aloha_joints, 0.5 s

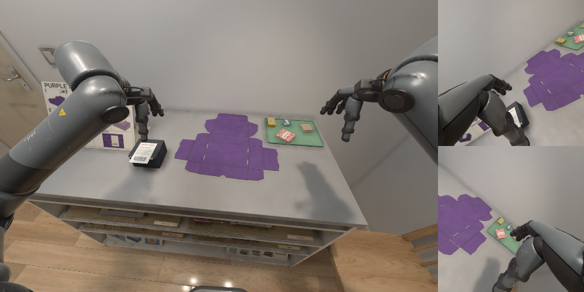R joints 25 66 1 129 61 -96 41, 526 -301 1163, 0 0 -100, 100 0 0, 96, tips 17 -13 122, 29 106 123, 6 107 125, -18 107 121. L joints 31 61 -12 135 54 -100 52, 515 229 1142, 0 0 -100, -100 0 0, 96, tips 17 13 122, 29 -106 123, 6 -107 125, -18 -107 121. Torso joints 693. Base. Camera 131 7 1450, 70 4 -71, 5 -100 0
[0.546, 1.072, -0.206, 2.359, 0.947, -1.742, 0.914, 1.00, 0.017, 0.013, 0.122, 0.029, -0.106, 0.123, 0.006, -0.107, 0.125, -0.018, -0.107, 0.121, 0.430, 1.156, 0.014, 2.253, 1.068, -1.681, 0.721, 1.00, 0.017, -0.013, 0.122, 0.029, 0.106, 0.123, 0.006, 0.107, 0.125, -0.018, 0.107, 0.121, 0.693, 0.000, 0.000, 0.000]

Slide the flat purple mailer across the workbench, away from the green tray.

[0.553, 1.071, -0.211, 2.359, 0.947, -1.745, 0.917, 1.00, 0.017, 0.013, 0.122, 0.029, -0.106, 0.123, 0.006, -0.107, 0.125, -0.018, -0.107, 0.121, 0.428, 1.155, 0.018, 2.250, 1.069, -1.680, 0.718, 1.00, 0.017, -0.013, 0.122, 0.029, 0.106, 0.124, 0.006, 0.107, 0.125, -0.018, 0.107, 0.121, 0.693, 0.000, 0.000, -0.046]
